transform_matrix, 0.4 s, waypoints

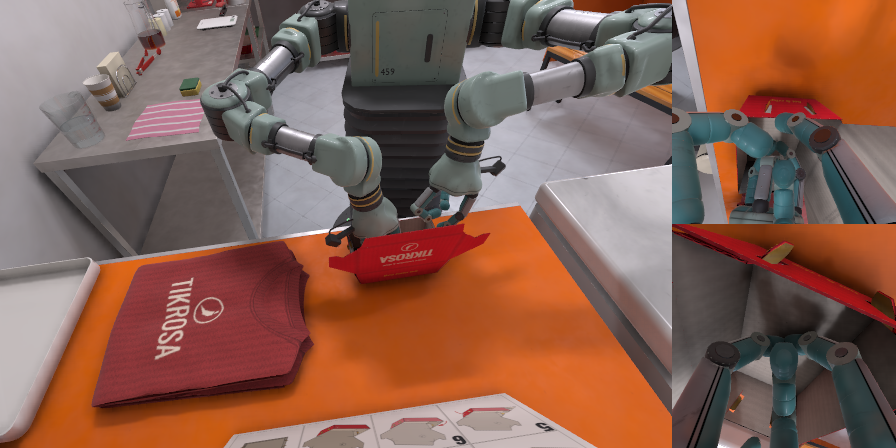R 534 -28 14, 12 28 -95, -99 -6 -14, 6, tips 0 -6 142, 6 4 144, 17 -10 108. L 491 75 74, 21 -9 -97, 58 81 5, 10, tips 0 -1 147, 17 -9 108, -17 -10 108. Base. Camera 943 -43 571, -66 -14 -74, -12 99 -8
right matrix: 0.099 -0.988 0.116 0.534 -0.959 -0.064 0.277 -0.028 -0.267 -0.138 -0.954 0.014; gripper: 0.006; thumb: 0.000 -0.006 0.142; index: 0.006 0.004 0.144; middle: 0.017 -0.010 0.108
left matrix: -0.787 0.581 0.208 0.491 0.576 0.813 -0.090 0.075 -0.222 0.049 -0.974 0.074; gripper: 0.010; thumb: 0.000 -0.001 0.147; index: 0.017 -0.009 0.108; middle: -0.017 -0.010 0.108
base: 0.000 0.000 0.000

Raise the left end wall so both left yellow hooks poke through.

right matrix: 0.097 -0.990 0.107 0.533 -0.959 -0.065 0.276 -0.028 -0.266 -0.129 -0.955 0.005; gripper: 0.012; thumb: 0.000 -0.004 0.141; index: 0.017 0.010 0.150; middle: 0.017 -0.009 0.109
left matrix: -0.789 0.580 0.203 0.489 0.577 0.813 -0.082 0.087 -0.213 0.052 -0.976 0.092; thumb: 0.000 0.000 0.147; middle: -0.016 -0.009 0.109
